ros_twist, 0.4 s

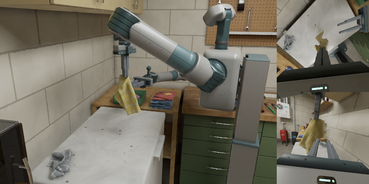R 563 4 267, 18 98 0, 98 -18 0, 32. L 531 141 371, -1 0 -100, -35 -94 0, 2. Base. Camera -35 1243 665, 38 -87 -30, -91 -40 1

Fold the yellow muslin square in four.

right_twist: {linear: {x: 0.032, y: 0.070, z: -0.005}, angular: {x: 0.00, y: 0.00, z: 0.00}}
right_gripper: {position: 0.032}
left_twist: {linear: {x: 0.000, y: 0.000, z: 0.000}, angular: {x: 0.00, y: 0.00, z: 0.00}}
left_gripper: {position: 0.004}
cmd_vel: {linear: {x: 0.000, y: 0.000}, angular: {z: 0.000}}
